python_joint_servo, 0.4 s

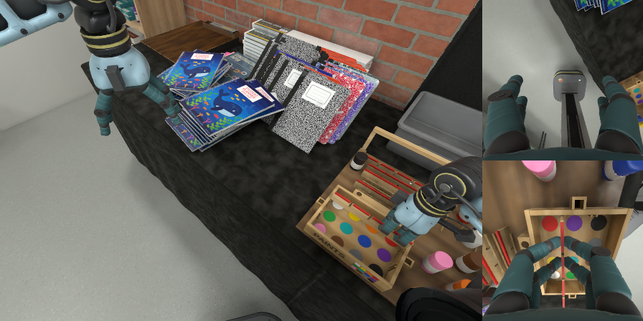R joints -50 47 41 133 -119 95 66, 262 -420 86, 2 2 -100, -56 83 1, 0, tips 19 -7 130, 19 7 130, -19 7 131, -19 -7 130. L joints 110 26 -94 82 -73 97 -34, 503 96 330, 0 0 -100, 0 -100 0, 112, tips 19 66 131, 19 -66 131, -19 -66 131, -19 66 131. Torso joints 667. Base. Camera 127 -18 622, 62 -13 -78, -21 -98 0
right.servo_j([-0.865, 0.822, 0.722, 2.316, -2.081, 1.658, 1.145])
right.gripper.move(0.000)
right.move_thumb(0.019, -0.007, 0.130)
right.move_index(0.019, 0.007, 0.130)
right.move_middle(-0.019, 0.007, 0.131)
right.move_ring(-0.019, -0.007, 0.130)
left.servo_j([1.926, 0.459, -1.641, 1.435, -1.267, 1.701, -0.586])
left.gripper.move(0.112)
left.move_thumb(0.019, 0.066, 0.131)
left.move_index(0.019, -0.066, 0.131)
left.move_middle(-0.019, -0.066, 0.131)
left.move_ring(-0.019, 0.066, 0.131)
torso.move(0.667)
base.move(0.000, 0.000, 0.000)

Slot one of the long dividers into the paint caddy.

right.servo_j([-0.864, 0.830, 0.702, 2.304, -2.093, 1.651, 1.149])
right.move_thumb(0.019, 0.010, 0.121)
right.move_index(0.019, -0.022, 0.112)
right.move_middle(-0.019, -0.021, 0.112)
right.move_ring(-0.019, 0.021, 0.112)
base.move(0.000, 0.000, 0.001)
